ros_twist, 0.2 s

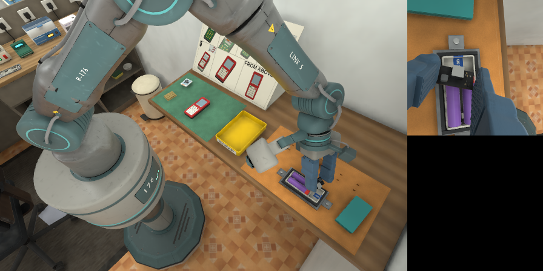R 655 59 67, 22 -38 -90, -76 -64 9, 38. Base. Camera 485 -205 627, -24 53 -81, 96 25 -11

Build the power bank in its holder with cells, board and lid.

twist: {linear: {x: 0.011, y: -0.037, z: -0.034}, angular: {x: -0.12, y: -0.19, z: 1.00}}
gripper: {position: 0.033}
cmd_vel: {linear: {x: 0.000, y: 0.000}, angular: {z: 0.00}}
